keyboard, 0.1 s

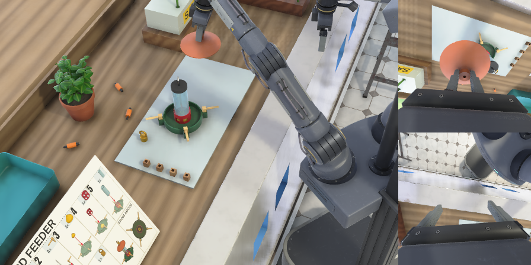R 356 1288 1497, 0 100 0, -18 0 -98, 110. L -70 1223 1462, -17 98 5, -26 0 -97, 25. Base. Camera 2536, -5 77 64, 100 6 0

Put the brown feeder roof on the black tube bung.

L> a15 f1 s18 x5
